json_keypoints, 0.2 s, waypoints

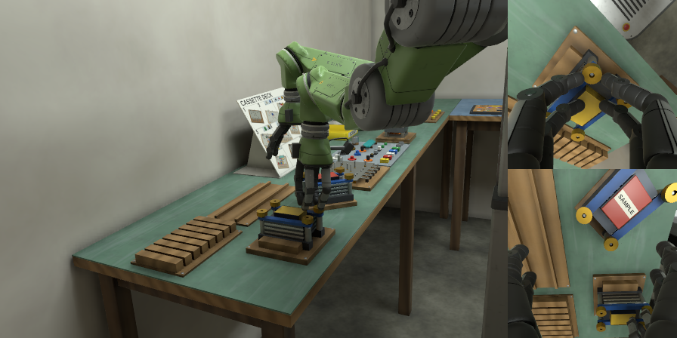R 416 -198 150, 0 0 -100, -100 0 0, 126, tips 18 -80 143, 18 80 143, -18 80 143, -18 -80 143. L 300 -8 103, 7 6 -100, -65 76 0, 19, tips 18 17 147, 18 -17 147, -18 -17 147, -18 17 147. Base. Camera -89 858 464, 50 -82 -28, -86 -50 -7
{"right": {"points": [416.8, -197.4, 270.2, 489.4, -197.4, 149.9, 343.3, -197.8, 150.4], "thumb": [18.5, -79.9, 143.4], "index": [18.4, 79.9, 143.4], "middle": [-18.4, 80.0, 143.1], "ring": [-18.4, -80.0, 143.3]}, "left": {"points": [291.1, -15.4, 222.1, 287.4, 6.6, 102.7, 312.3, -22.7, 102.7], "thumb": [18.5, 17.2, 146.9], "index": [18.4, -17.3, 146.8], "middle": [-18.4, -16.7, 146.6], "ring": [-18.4, 16.7, 146.7]}, "base": [0.0, 0.0, 0.000]}

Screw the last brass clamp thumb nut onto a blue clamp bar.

{"right": {"points": [416.1, -197.7, 270.2, 489.0, -197.0, 150.4, 343.8, -198.7, 150.0], "thumb": [18.5, -79.8, 143.5], "index": [18.4, 79.9, 143.6], "middle": [-18.4, 79.4, 143.5], "ring": [-18.4, -78.6, 144.5]}, "left": {"points": [286.4, -13.6, 222.7, 265.8, -4.0, 103.2, 304.3, -0.5, 103.2], "thumb": [18.5, 17.5, 146.9], "index": [18.4, -17.9, 146.9], "middle": [-18.4, -17.0, 146.7], "ring": [-18.4, 16.4, 146.6]}, "base": [-0.1, 0.1, 0.000]}
